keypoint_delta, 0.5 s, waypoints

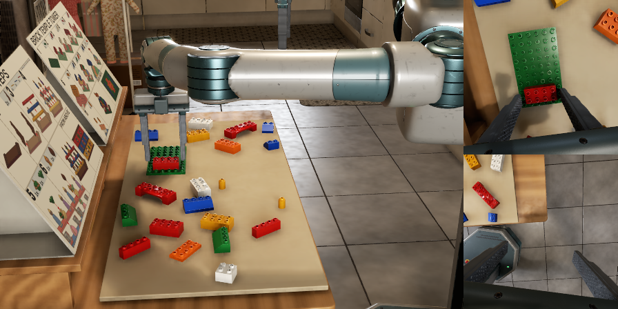R 146 481 1903, 0 100 0, 15 0 99, 128. L -175 657 1475, 0 100 0, 100 0 5, 75. Base. Camera 711, -1 41 91, 100 2 0

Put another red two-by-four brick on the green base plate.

R500500499500500501500500501 L518481311498500481500500519 B500500500
